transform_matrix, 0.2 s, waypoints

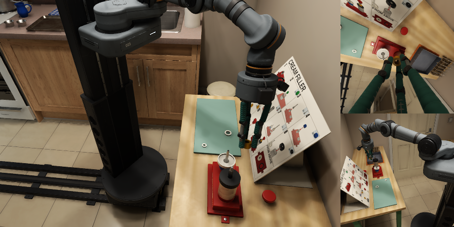R 695 -61 1072, 16 -24 -96, 96 25 10, 26. Base. Camera 863 -567 1615, -51 55 -66, 75 66 -2
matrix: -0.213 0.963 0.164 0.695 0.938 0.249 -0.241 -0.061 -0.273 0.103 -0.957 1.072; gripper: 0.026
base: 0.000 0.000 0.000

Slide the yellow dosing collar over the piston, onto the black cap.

matrix: -0.317 0.945 0.079 0.703 0.938 0.325 -0.122 -0.102 -0.141 0.035 -0.989 1.087; gripper: 0.023
